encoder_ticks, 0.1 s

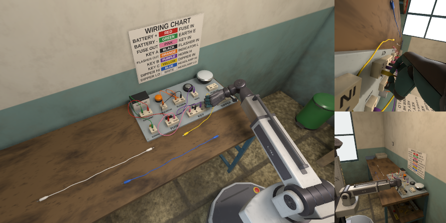R joints 9 97 111 64 -89 -150, 697 92 61, 69 48 -54, -56 83 0, 0, tips 13 39 104, 20 54 100, 7 33 70, -8 29 64, -17 31 56. Torso joints 404. Base. Camera 97 568 841, 61 -23 -76, -38 -92 -3
2149,3156,111,2778,1037,344,0,13,39,104,20,54,100,7,33,70,-8,29,64,-17,31,56,404,0,0,2048

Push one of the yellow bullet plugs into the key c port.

2148,3158,112,2774,1034,340,0,18,48,98,21,46,97,7,32,70,-8,29,62,-16,31,56,404,0,0,2048
